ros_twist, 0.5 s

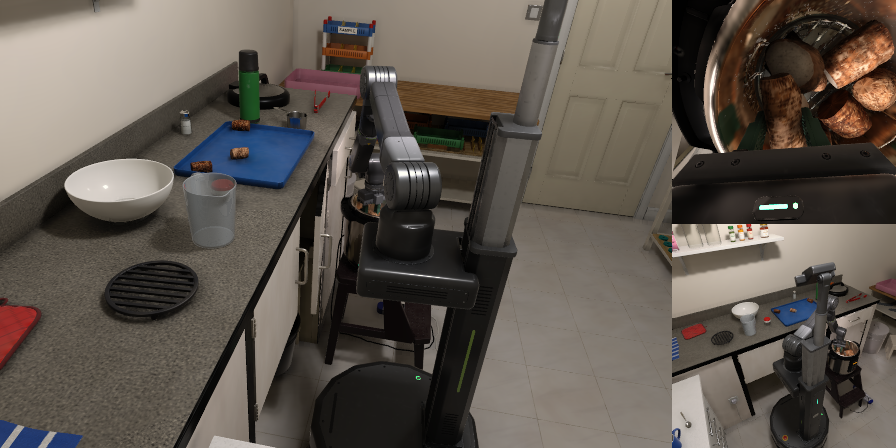R 154 -556 703, 0 1 -100, -77 -64 0, 44. Base. Camera 154 1137 1640, 7 -86 -50, -99 -11 6

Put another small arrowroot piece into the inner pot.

twist: {linear: {x: 0.000, y: 0.000, z: 0.001}, angular: {x: 0.00, y: 0.00, z: 0.00}}
gripper: {position: 0.056}
cmd_vel: {linear: {x: 0.000, y: 0.000}, angular: {z: 0.000}}
